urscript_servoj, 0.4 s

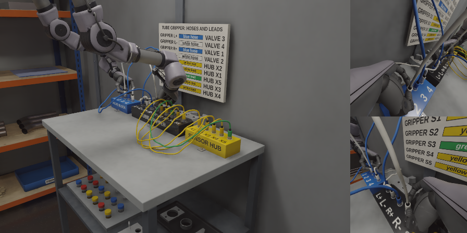R joints 12 2 65 48 -67 -31, 443 -130 953, -35 46 -82, 87 48 -10, 2, tips 13 33 108, 22 55 110, 5 45 63, -12 43 56, -28 40 51. L joints 19 5 52 59 -70 -33, 441 133 955, -43 -58 -69, -86 49 13, 2, tips 14 -34 108, 22 -55 110, 5 -45 63, -12 -43 56, -28 -40 51. Torso joints 766. Base. Camera -271 -1102 1309, 61 72 -32, 76 -64 1
servoj([0.2114, 0.0292, 1.1271, 0.8307, -1.1613, -0.5428]) # right
rq_move(250) # right
set_thumb([0.013, 0.033, 0.108]) # right
set_index([0.022, 0.055, 0.110]) # right
set_middle([0.005, 0.045, 0.063]) # right
set_ring([-0.012, 0.043, 0.056]) # right
set_little([-0.028, 0.040, 0.051]) # right
servoj([0.3230, 0.0853, 0.9018, 1.0326, -1.2280, -0.5833]) # left
rq_move(251) # left
set_thumb([0.014, -0.034, 0.108]) # left
set_index([0.022, -0.055, 0.110]) # left
set_middle([0.005, -0.045, 0.063]) # left
set_ring([-0.012, -0.043, 0.056]) # left
set_little([-0.028, -0.040, 0.051]) # left
set_torso([0.766])
set_base([0.000, 0.000, 0.0000])

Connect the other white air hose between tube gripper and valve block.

servoj([0.2193, 0.0281, 1.0792, 0.8397, -1.1345, -0.5733]) # right
rq_move(254) # right
set_thumb([0.020, 0.063, 0.089]) # right
set_index([0.020, 0.028, 0.087]) # right
servoj([0.3532, 0.0825, 0.8090, 1.0502, -1.2003, -0.6458]) # left
rq_move(255) # left
set_thumb([0.020, -0.064, 0.089]) # left
set_index([0.020, -0.028, 0.086]) # left
set_ring([-0.012, -0.042, 0.056]) # left
set_little([-0.027, -0.040, 0.051]) # left
set_torso([0.764])
